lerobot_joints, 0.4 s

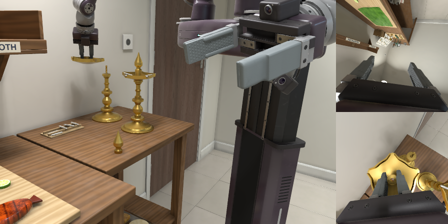R joints 29 40 21 92 -61 28 -59, 417 -490 294, -2 -46 -89, -100 8 -2, 26. L joints 84 27 41 124 -73 -75 -4, 294 428 376, 94 13 -31, -18 98 -13, 94. Torso joints 924. Base. Camera 447 713 403, -31 -91 -28, -95 30 5
{"right_j1.pos": 28.9, "right_j2.pos": 39.7, "right_j3.pos": 20.5, "right_j4.pos": 92.5, "right_j5.pos": -60.9, "right_j6.pos": 27.9, "right_j7.pos": -58.8, "right_grip.pos": 28, "left_j1.pos": 83.9, "left_j2.pos": 26.6, "left_j3.pos": 41.1, "left_j4.pos": 123.7, "left_j5.pos": -72.8, "left_j6.pos": -75.1, "left_j7.pos": -3.9, "left_grip.pos": 100, "t1.pos": 924.4, "forward.pos": 0.0, "left.pos": 0.0, "turn_left.pos": 0.0}

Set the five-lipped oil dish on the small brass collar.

{"right_j1.pos": 30.2, "right_j2.pos": 38.4, "right_j3.pos": 21.5, "right_j4.pos": 93.5, "right_j5.pos": -62.7, "right_j6.pos": 27.1, "right_j7.pos": -58.0, "right_grip.pos": 1, "left_j1.pos": 84.0, "left_j2.pos": 26.6, "left_j3.pos": 41.1, "left_j4.pos": 123.7, "left_j5.pos": -72.9, "left_j6.pos": -75.1, "left_j7.pos": -3.9, "left_grip.pos": 100, "t1.pos": 924.6, "forward.pos": -0.1, "left.pos": -0.1, "turn_left.pos": 0.0}
